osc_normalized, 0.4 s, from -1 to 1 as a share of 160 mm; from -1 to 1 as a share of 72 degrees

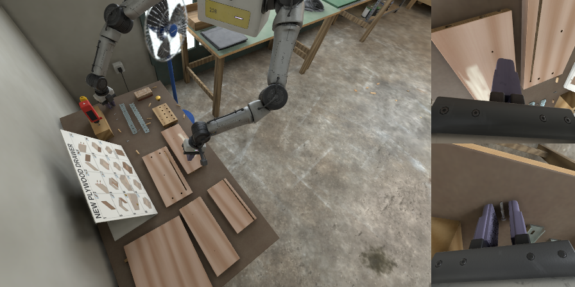R 476 -537 795, -1 0 -100, -99 11 1, 19. L 589 70 854, 28 -22 -93, 59 -72 35, 0. Base. Camera 961 343 1700, -50 -19 -85, -43 90 5

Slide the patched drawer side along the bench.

[0.000, 0.000, 0.000, 0.000, 0.000, 0.000, 0.60, -0.003, -0.298, -0.023, 0.106, -0.207, -0.372, 0.99, 0.000, 0.000, 0.000]
